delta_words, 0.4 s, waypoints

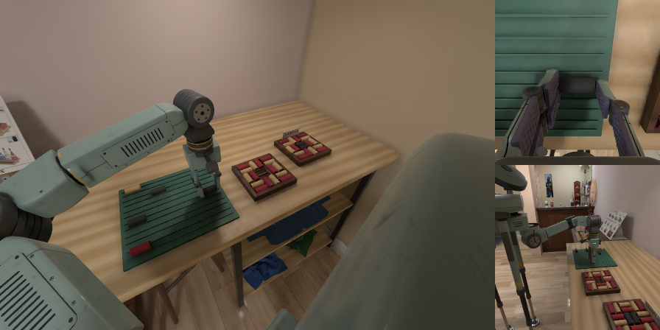R -119 423 402, 0 100 0, 87 0 48, 43. Base. Camera 474, 0 65 76, 100 0 0

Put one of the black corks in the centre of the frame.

R right 45 up 25 away 25 tipaway 0 close 5 B500500500
